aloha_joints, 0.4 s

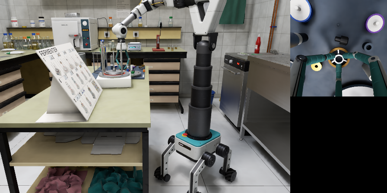R joints 75 100 -110 97 -92 55 68, 271 -577 844, 0 -1 -100, -33 94 0, 20, tips 0 -16 199, 14 9 199, -15 9 199. Torso joints 455. Base. Camera 1223 869 1157, -60 -74 -30, -77 64 0
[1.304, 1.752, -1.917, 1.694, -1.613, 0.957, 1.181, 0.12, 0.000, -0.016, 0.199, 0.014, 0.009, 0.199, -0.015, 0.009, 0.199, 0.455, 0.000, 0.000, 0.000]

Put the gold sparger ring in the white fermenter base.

[1.381, 1.791, -1.812, 1.792, -1.638, 1.144, 1.235, 0.03, 0.000, -0.003, 0.195, -0.003, -0.002, 0.192, 0.002, -0.002, 0.192, 0.457, 0.000, 0.000, 0.000]
